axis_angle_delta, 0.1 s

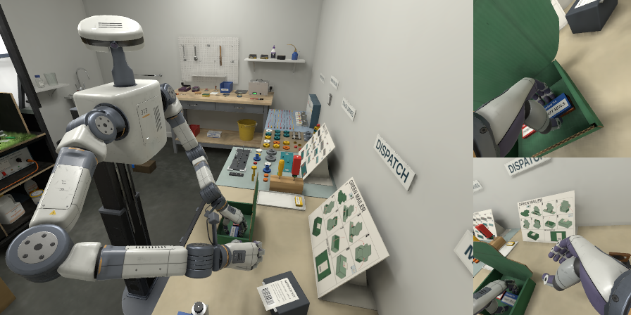R 542 -246 213, -1 79 -62, 100 1 0, 36, tips 15 21 124, 21 73 125, 4 72 125, -13 73 122, -27 75 109. L 459 -38 32, 0 0 -100, -100 0 0, 42, tips 15 -19 125, 21 -76 126, 4 -75 125, -13 -75 122, -28 -76 110. Base. Camera 592 -765 812, -15 87 -47, 98 17 1

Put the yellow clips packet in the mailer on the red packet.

right gripper: 3.7; thumb: 0.0 0.0 0.0; index: 0.0 0.0 0.0; middle: 0.0 0.1 -0.1; ring: 0.0 -0.1 0.0; little: 0.0 0.0 0.0
left position: 0.1 -0.1 0.5; gripper: 4.3; thumb: 0.0 0.0 0.0; index: 0.0 0.0 0.0; middle: 0.0 0.1 0.0; ring: 0.0 -0.1 0.0; little: 0.0 -0.3 0.0
base: 0.0 0.0 0.0
